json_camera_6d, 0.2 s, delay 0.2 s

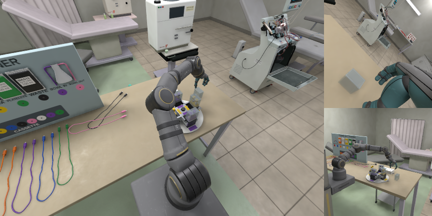R 241 -144 822, 0 66 76, 89 -34 30, 49, tips 13 9 104, 18 70 105, 4 70 105. Base. Camera 672, 0 -66 -76
{"arm": {"position": [0.241, -0.144, 0.822], "rotation": [-0.453, -0.673, 0.585, 0.892, -0.343, 0.295], "gripper": 0.049, "thumb": [0.013, 0.009, 0.104], "index": [0.018, 0.070, 0.105], "middle": [0.004, 0.070, 0.105]}, "base": [0.000, 0.000, 0.000]}

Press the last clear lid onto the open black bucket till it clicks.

{"arm": {"position": [0.264, -0.146, 0.897], "rotation": [-0.469, -0.670, 0.576, 0.883, -0.352, 0.310], "gripper": 0.048, "thumb": [0.012, 0.010, 0.104], "index": [0.018, 0.070, 0.105], "middle": [0.004, 0.069, 0.105]}, "base": [0.000, 0.000, 0.000]}
